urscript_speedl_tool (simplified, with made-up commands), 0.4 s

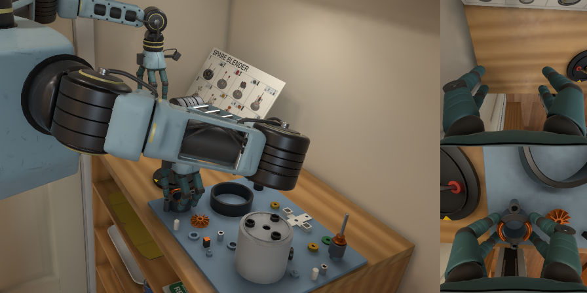R -41 540 811, 0 100 -1, 62 0 -78, 44, tips 19 -29 131, 19 32 131, -19 32 131, -19 -30 131. L -171 417 1192, 0 100 -1, 52 -1 -85, 91, tips 18 53 131, 19 -54 131, -19 -53 131, -19 53 131. Base. Camera 577, 5 44 90, 99 -10 0

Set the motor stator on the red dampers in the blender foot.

right: speedl(in_tool([0.000, 0.000, 0.000, 0.00, 0.00, 0.00]), a=5)
right: rq_move(196)
right: set_thumb([0.000, 0.031, -0.009])
right: set_index([0.000, -0.043, -0.013])
right: set_middle([0.000, -0.042, -0.013])
right: set_ring([0.000, 0.046, -0.014])
left: speedl(in_tool([0.000, 0.001, 0.000, 0.00, 0.00, 0.00]), a=5)
left: rq_move(47)
left: set_thumb([0.000, 0.000, 0.000])
left: set_index([0.000, 0.000, 0.000])
left: set_middle([0.000, 0.000, 0.000])
left: set_ring([0.000, 0.000, 0.000])
set_base([0.000, 0.000, 0.000])
